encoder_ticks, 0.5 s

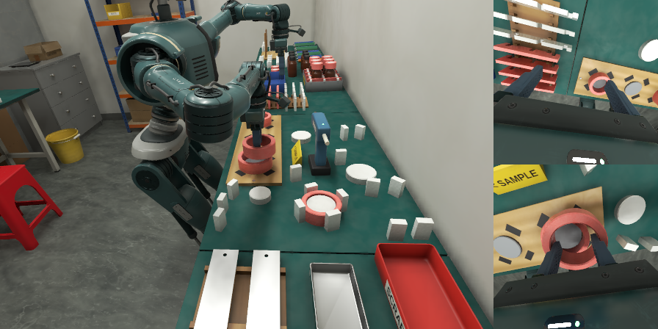R joints 82 53 -90 137 83 -90 -97, 303 -173 107, 0 -2 -100, 2 -100 2, 52. L joints 130 70 -122 121 -76 88 -133, 373 309 207, 2 -1 -100, 1 -100 1, 110. Torso joints 371. Base. Camera 387 -942 513, -14 84 -52, 99 11 -8
2987,2654,1029,3606,2989,1020,941,52,3528,2850,659,3420,1180,3047,534,110,371,0,0,2048

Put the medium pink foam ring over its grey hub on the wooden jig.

2987,2304,1022,3487,2989,999,1172,54,3527,2850,658,3421,1179,3046,533,110,372,0,0,2048
